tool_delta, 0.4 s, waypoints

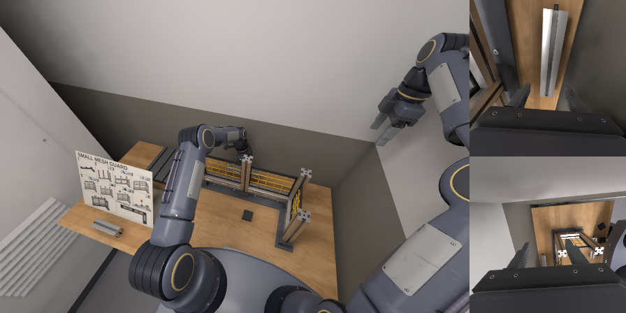R 447 347 400, 0 100 0, -30 0 -95, 70. L 71 751 595, 26 96 -9, 30 1 95, 70. Base. Camera 839, 0 75 66, 100 0 0

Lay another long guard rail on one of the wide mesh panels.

L521501566499499500500 B500500500
